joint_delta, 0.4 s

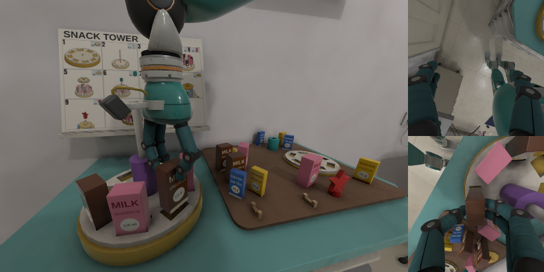R joints 116 58 -106 118 101 -63 58, 396 -129 130, 0 -1 -100, 94 33 -1, 25, tips 0 -22 145, 12 20 146, -12 20 147. L joints 93 103 -52 126 -60 101 -38, 312 325 322, 0 0 -100, 0 -100 0, 126, tips 0 75 145, 12 -74 147, -12 -74 147. Torso joints 469. Base. Head -35 18. Camera 184 -53 263, 78 -54 -31, -57 -82 0

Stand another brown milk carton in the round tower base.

R488493496499485508495485t500515495i500489496m500488496 B500500500 E501500
